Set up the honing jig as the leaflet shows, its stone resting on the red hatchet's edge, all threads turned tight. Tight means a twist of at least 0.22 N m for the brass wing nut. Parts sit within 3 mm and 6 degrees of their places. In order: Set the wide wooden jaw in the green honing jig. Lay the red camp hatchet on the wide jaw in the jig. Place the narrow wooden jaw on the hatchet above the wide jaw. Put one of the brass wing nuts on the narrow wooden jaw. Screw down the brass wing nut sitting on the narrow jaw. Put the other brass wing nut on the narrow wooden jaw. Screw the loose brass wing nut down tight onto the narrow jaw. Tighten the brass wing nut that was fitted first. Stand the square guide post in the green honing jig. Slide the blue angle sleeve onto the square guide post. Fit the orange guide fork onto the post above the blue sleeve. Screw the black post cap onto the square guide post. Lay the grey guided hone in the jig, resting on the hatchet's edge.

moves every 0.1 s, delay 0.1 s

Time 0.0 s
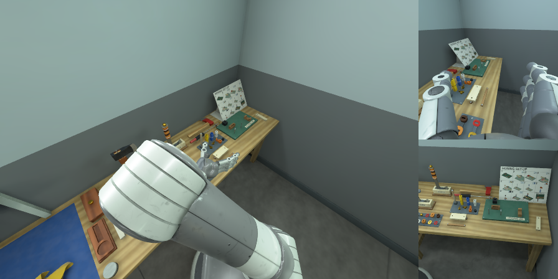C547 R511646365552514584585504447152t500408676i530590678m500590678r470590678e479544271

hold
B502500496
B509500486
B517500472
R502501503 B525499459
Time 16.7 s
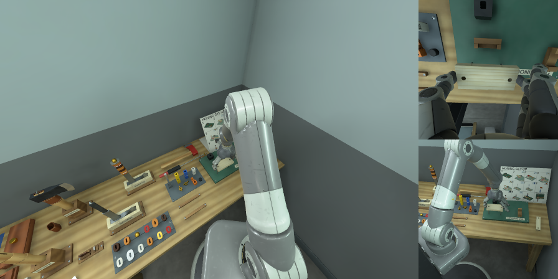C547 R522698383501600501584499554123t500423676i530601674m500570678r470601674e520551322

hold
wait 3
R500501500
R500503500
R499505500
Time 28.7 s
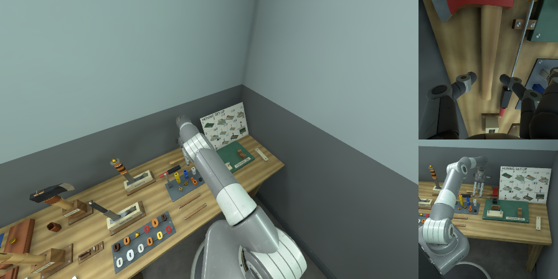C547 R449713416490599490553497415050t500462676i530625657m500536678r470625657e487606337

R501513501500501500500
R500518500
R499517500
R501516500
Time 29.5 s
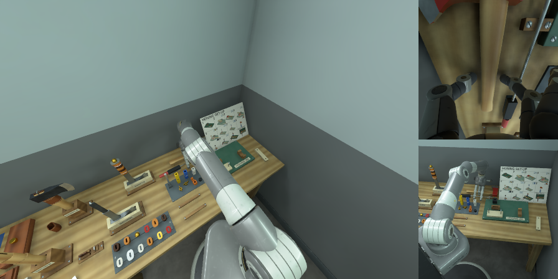C547 R449722417489599490552497415049t500463676i530625657m500536678r470625657e487614339

Rt500504500m500496500
Rt500504500
Rm500496500
R501502498499501499500t500505500m500496500
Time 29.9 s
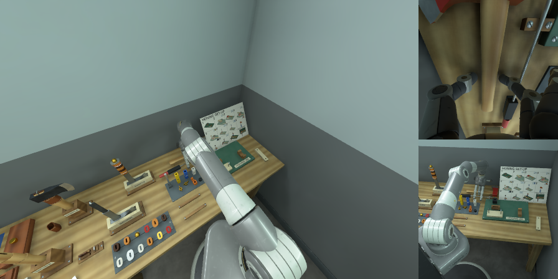C547 R449722417489599491552498415045t500465676i530625657m500533678r470625657e487613339

Rm500496500
Rt500505500m500496500
Rt500505500m500496500
Rm500496500
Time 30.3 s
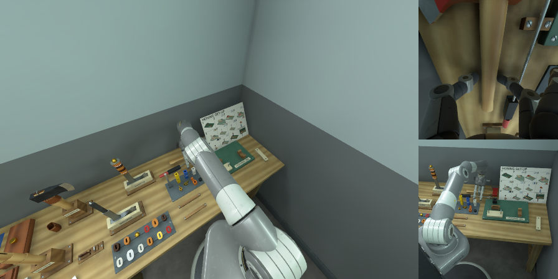C547 R449722417490599491551497414038t500468676i530625657m500529678r470625657e487613339

Rt500505500m500501500
Rt500505500
hold
Rt500505500
Rt500505500
Rt500501500
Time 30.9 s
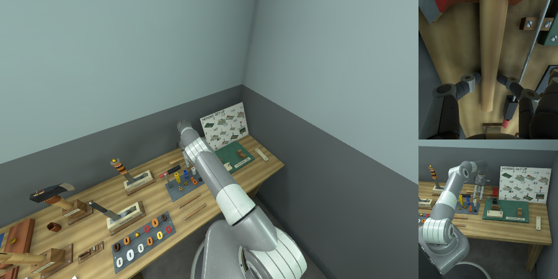C547 R449722417490599491551497414034t500473676i530625657m500530678r470625657e487613339

Rt500507498i500497503m500488497r500497503
Rt500515494i500493506m500475491r500493506
Rt500522491i500493506m500467487r500493506
Ri500492506m500470488r500492506
R501502499t500521492i500492506m500469488r500492506
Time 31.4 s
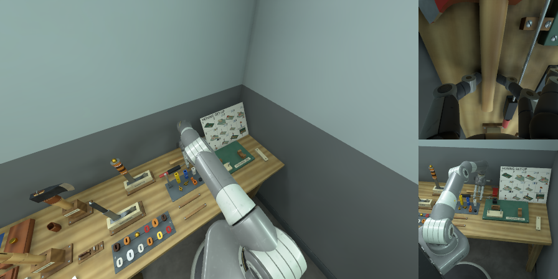C547 R449722417490599491551497414028t500475675i530619662m500526677r470619661e487613339

Ri500492506r500492506
Ri500492505r500492505
R500502498i500492505r500492505
R494502494499499500500i500492505r500492505
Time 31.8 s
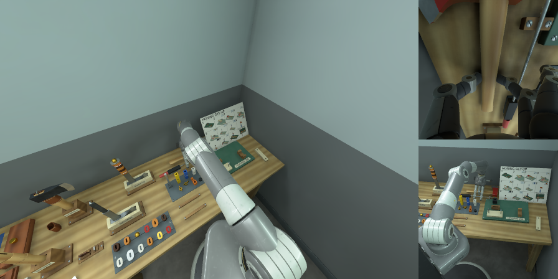C547 R449722417490599491551497414028t500475675i530610668m500526677r470610668e487614339

R487502489i500492505r500492505
R477501483i500492504r500492504
R471501480498499500500
R475501482
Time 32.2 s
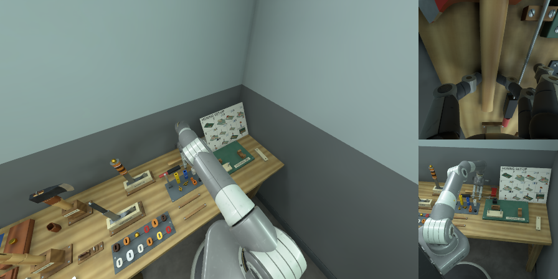C547 R444722414490599490552497415028t500475675i530601674m500526677r470601674e484612337

R483501487499499500500i500496501r500496502
R490501492
R494501495
hold
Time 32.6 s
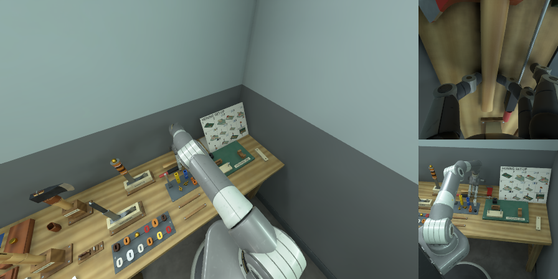C547 R438722409490599490553496415028t500475675i530595676m500526677r470596676e481612334

hold
R500500500500500500500
hold
hold
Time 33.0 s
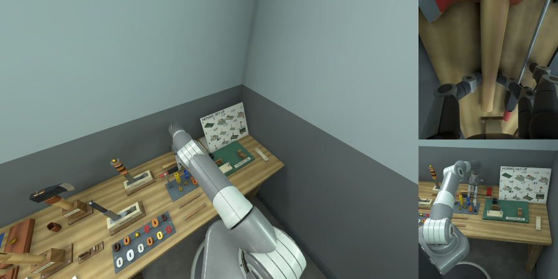C547 R437722409490599490552497415028t500475675i530594676m500527677r470595677e480612334

hold
R499501499t500517494m500473490
R499501498499500500500t500507498m500488497
R499501498t500499500m500501500
Rt500498500m500502500
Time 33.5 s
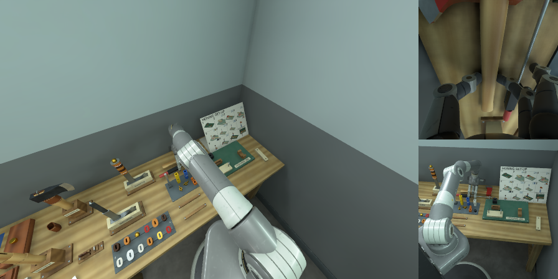C547 R437722409490599490552496415029t500475675i530594676m500527678r470595677e480612334

Rt500497500m500502500
Rt500496500m500503500
Rt500488501i500512494m500508500r500513493
Rt500485501i500517491m500508500r500517491
Rt500484501i500521488m500504500r500521487
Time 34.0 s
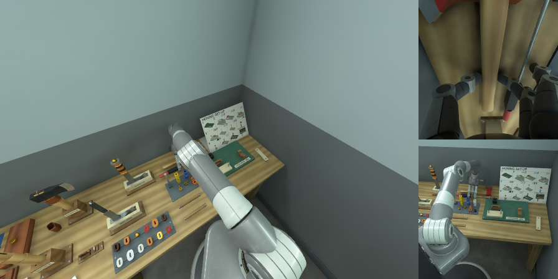C547 R437722408490599489552496415037t500472675i530596675m500532678r470596676e480612334

Rt500487501i500515490r500516489
R500500500t500490501i500512491r500513490
R500493500i500509493r500509493
R500484500500499500500t500489500m500505500r500506495
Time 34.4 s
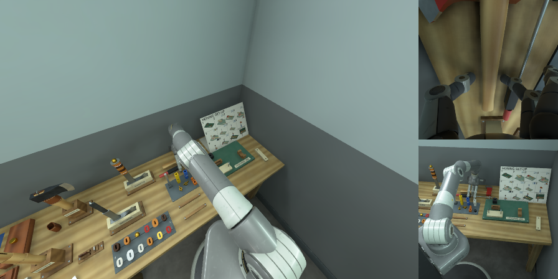C547 R437722408490599489552496415055t500458676i530617663m500537678r470619662e480612334

R502477499500494500500t500497500i500504497
R505476499500487500500t500501500
R509485500500478500500t500504500i500501499
R512494499501470500500
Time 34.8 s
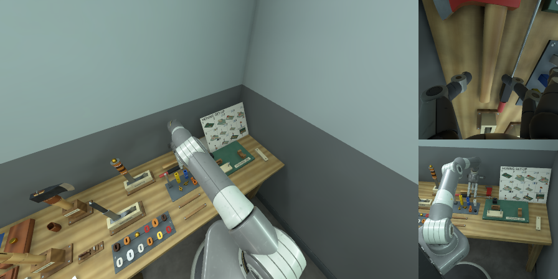C547 R438714408491599489561496421065t500452676i530624657m500541678r470625657e481606333

R513499498501467500500
R512499498501467499500
R513499498501467499500t500501500
R513498498501466500500
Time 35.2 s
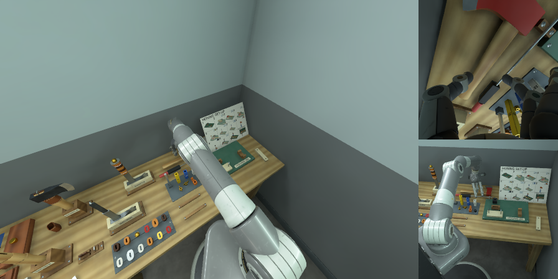C547 R443712408497599488591497458063t500455676i530624657m500541678r470625657e482603334

R513498499501466500500
R513499499501467500500
R511499500501467500500
R510498502501467500500
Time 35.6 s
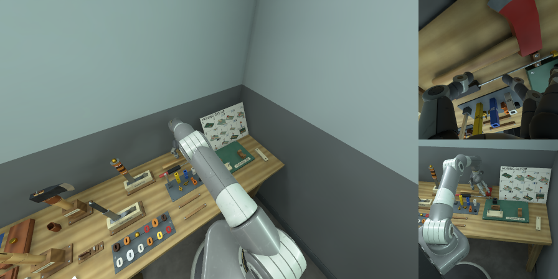C547 R449712407503599489600498509062t500455676i530624657m500541678r470625657e484599334

R510499503501467500500
R510499504501467500500
R509498505501467501500
R508498505500467501500
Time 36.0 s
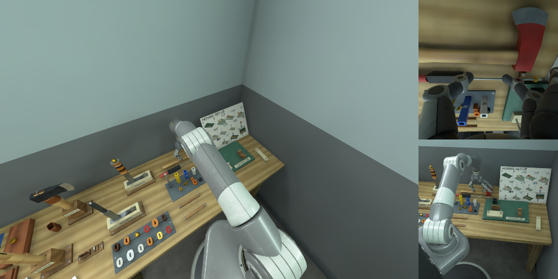C547 R454711408508600494582497557062t500455676i530624657m500541678r470625657e486595334

R508498506500467501500
R508499505501467501500
R509499505501467501500
R509498505500467501500
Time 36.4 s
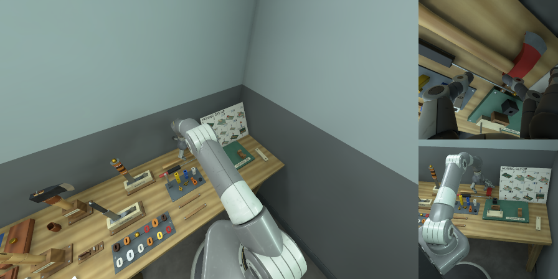C547 R457711411508600499543498590062t500455676i530624657m500541678r470625657e490591336

R509498506500467502500
R509499506500467502500
R509499506500467501500
R509499506499467501500
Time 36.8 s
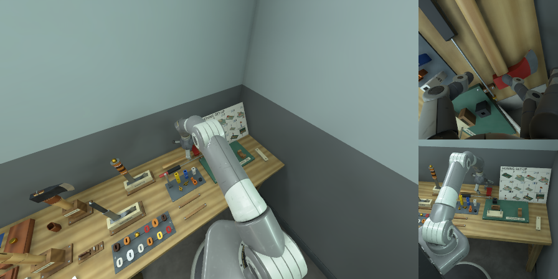C547 R461710414505600503492498600062t500455676i530624657m500541678r470625657e497588338

R508498506499466501500
R509498506499467501500
R509498506499467501500
R509499506499467502500
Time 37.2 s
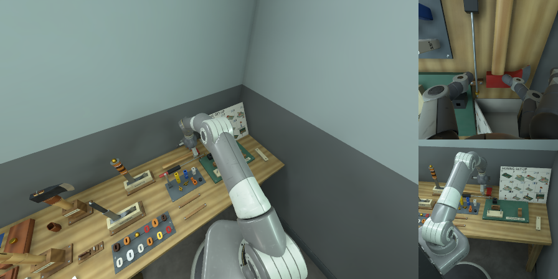C547 R465709416502600503444498583062t500455676i530624657m500541678r470625657e504587341

R509499506499467502500
R509499507499467501500
R508499507499467500500
R506499509499467500500
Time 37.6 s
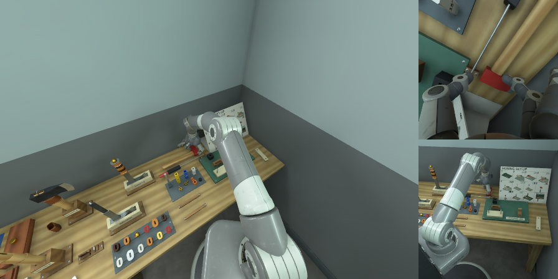C547 R468709418499600502413498550062t500455676i530624657m500541678r470625657e512589344

R500500517499471501500
R493501525499475501500
R492507523499482500500
R494513514500490500500
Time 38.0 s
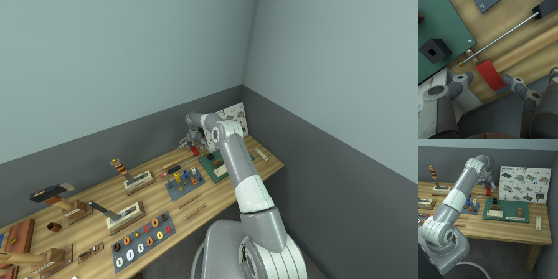C547 R469709426497600499400497500062t500455676i530624657m500541678r470625657e513599348

R498512506501496500500
R500505502501499500500
hold
hold
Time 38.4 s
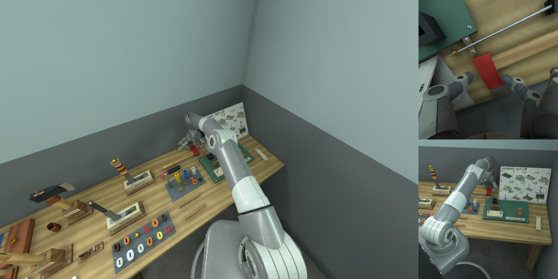C547 R467713430497600499401497490062t500455676i530624657m500541678r470625657e511608349

hold
hold
hold
R499505500
R498512501500499500500
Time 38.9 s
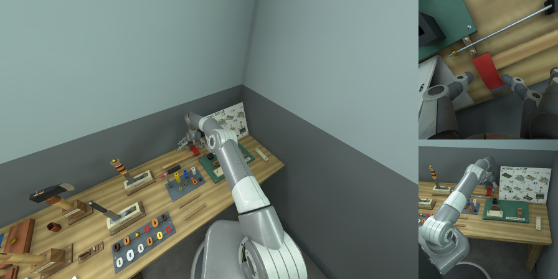C547 R467713430497600499401497490062t500455676i530624657m500541678r470625657e511608349

R498516501
R499517501501499500500
R499514500
R500511499
